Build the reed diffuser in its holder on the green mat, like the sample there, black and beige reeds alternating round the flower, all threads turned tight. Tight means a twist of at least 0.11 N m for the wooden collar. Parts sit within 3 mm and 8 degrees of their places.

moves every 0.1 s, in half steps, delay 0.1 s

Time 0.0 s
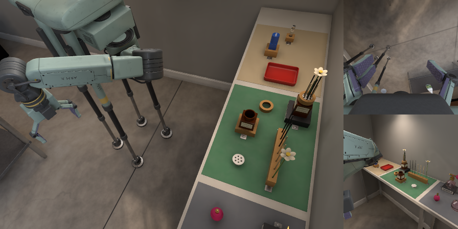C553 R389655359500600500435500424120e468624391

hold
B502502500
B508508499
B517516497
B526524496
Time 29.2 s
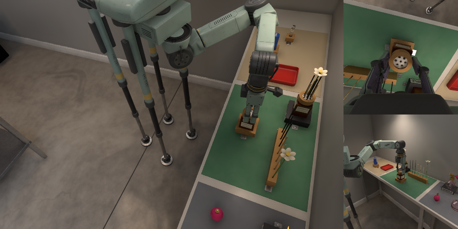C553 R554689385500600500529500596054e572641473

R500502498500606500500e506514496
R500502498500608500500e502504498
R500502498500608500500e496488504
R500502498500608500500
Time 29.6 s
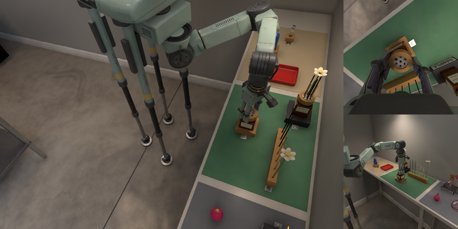C553 R554689385500600500587500549054e574645472

R500502498498608500500e500502502
R500502498498610502500e500504502
R498502500500608502500e500500502
R498502500500606500500e500500500
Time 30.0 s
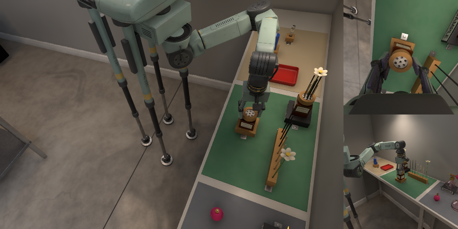C553 R554689385500600500594500466054e574645472

R498502500500610500500e502506498
R498502500500608502500e500500500
R498502498500606502500e500500498
R498502500500608500500e496490502
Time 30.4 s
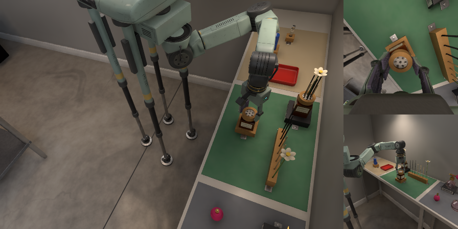C553 R554689385500600500553500415054e574646472

R498502500500606500500
R498502500500596500500e502506498
R498502500500584502500e496488500
R498502500500568500500
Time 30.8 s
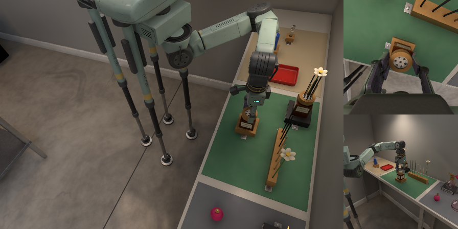C553 R554690385500600500482500402054e574646472

R498502500500552500500
R498502500500542500500
R500502500500534502500
R498502500500528500500e498496500
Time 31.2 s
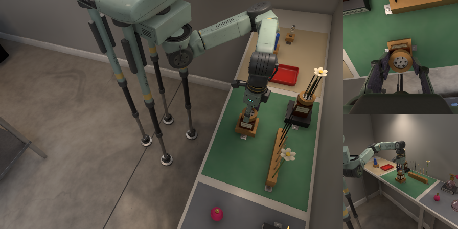C553 R554690385500600500444500417054e574646472

R498502500500524500500e492476507
R498502500500522500500
R500502500500520500500
R500502500500516502500
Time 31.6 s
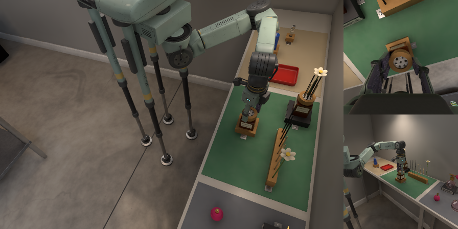C553 R554690385500600500430500429054e574644472

R500502500500512502500
R498502502500510500500
R498500502500508500500
R498502502500508500500
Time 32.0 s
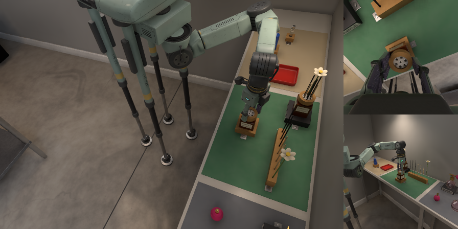C553 R554690385500600500423500436054e574645472

R498502500500508500500
R498502500500508500500
R500500500500498500500
hold
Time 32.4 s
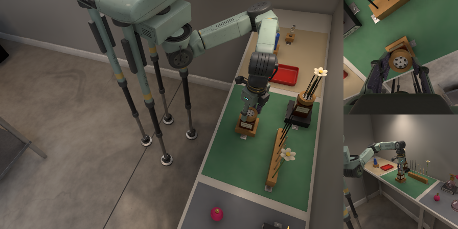C553 R554690385500600500420500440054e574646471

hold
hold
hold
R500500500500498500510
hold
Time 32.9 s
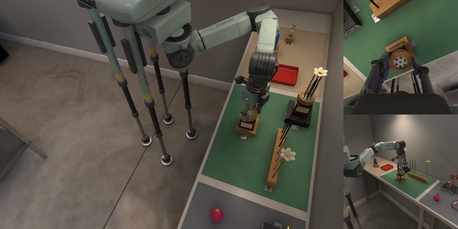C553 R554690385500600500421500438055e574646472

hold
hold
hold
hold
R500486500
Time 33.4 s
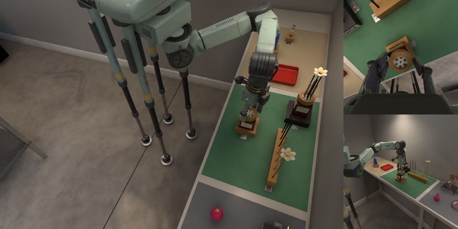C553 R554690385500600500422500438065e574646472

R500470500
R500456500
R500450500
R500454500
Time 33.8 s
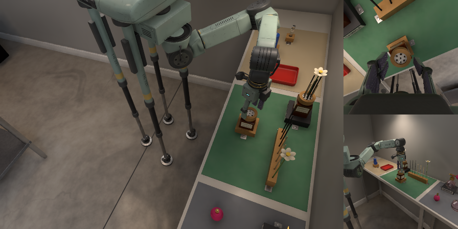C553 R554683385500600500422500438065e574643471

R500464500
R500480500
hold
hold
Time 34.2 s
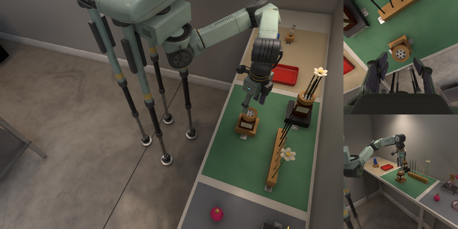C553 R554677385500600500422500438064e573640470

R500500500
R502498496500500500460
R506494475498494498460
R514490453494488494460
R522484428491482491460
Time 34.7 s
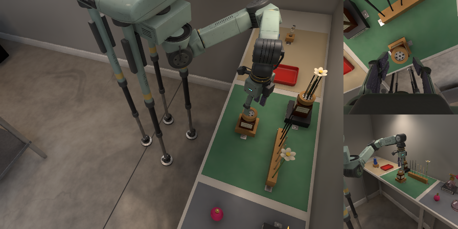C553 R555676382501600499423500436057e573639469

R527480414489478489461
R527478406487476487500
R528478403487476487500
R528478403487476487500
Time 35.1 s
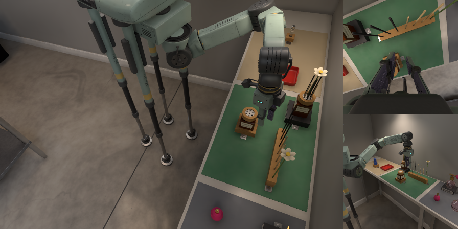C553 R560672364509599493434500425023e571635457

R529478405487476487500
R524482420489480489500
R519486436491484491500
R513492463e496504470
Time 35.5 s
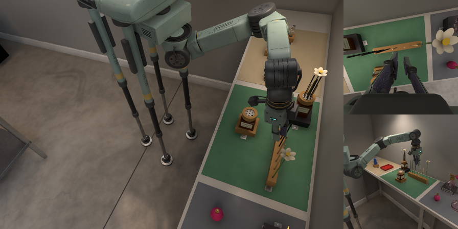C553 R566668346518598488447499415015e568630442

hold
R502500500498500498500
hold
R500502500
